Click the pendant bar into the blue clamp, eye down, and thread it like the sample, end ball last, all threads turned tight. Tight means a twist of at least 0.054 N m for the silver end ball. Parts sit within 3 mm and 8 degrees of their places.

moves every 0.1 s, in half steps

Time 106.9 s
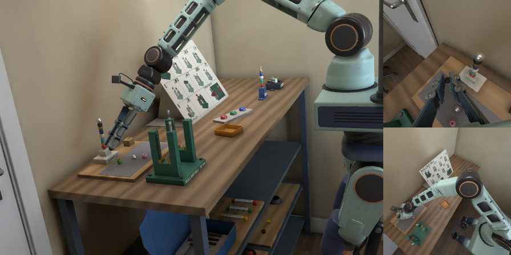C519 R429616560442575469452500588014e535510593

R574474578500508500500
R577476579500508500500
R574476578499506498500
R574474578499506498500e578472549
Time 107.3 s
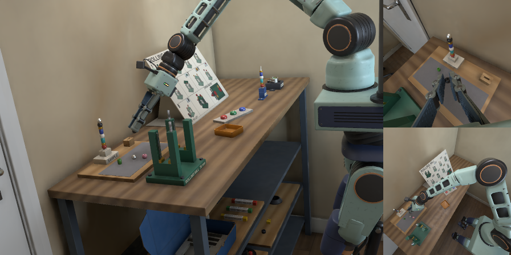C519 R445610577440575472457500590014e551501605

R576476577499508498500e582474544
R577476579500508500500
R576476577500506500500
R576476577499506498500
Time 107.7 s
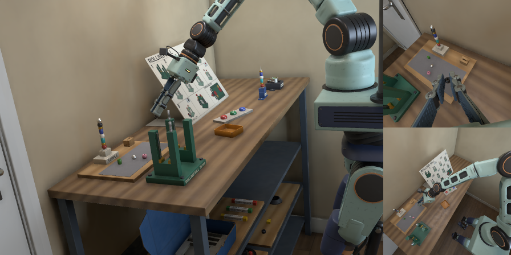C519 R462605594438575476463500593014e570496613

R574478578499508498500
R575480580499508498500
R576482577500506500500
R577482579500506500500
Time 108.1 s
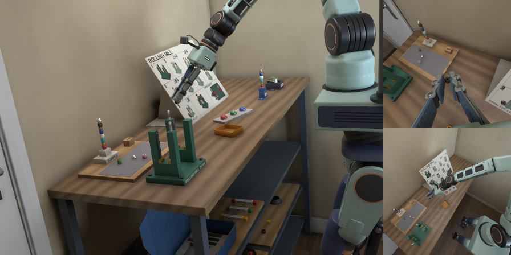C519 R479600611437575479468500595014e588492616

R577484579500508500500e577494504
R575484580500508500500e573496501
R577486579499512498500e569494495
R578488580499516498500
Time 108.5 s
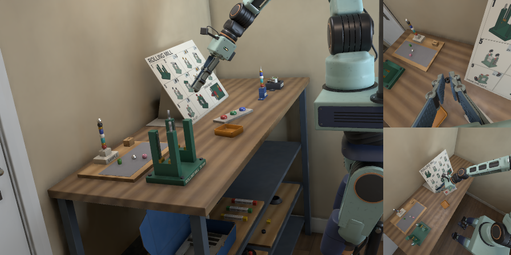C519 R496597629436575484476500597014e605490616

R577490579500522500500
R575490580500526500500
R576490581502528499500
R579492582502528499500
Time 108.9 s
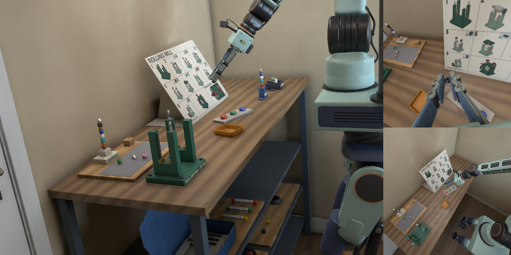C519 R510595644434575495493500600014e616488611

R578496580500528500500e544498483
R576496581500528500500e540502488
R577498583500528500500
R577498579502524499500
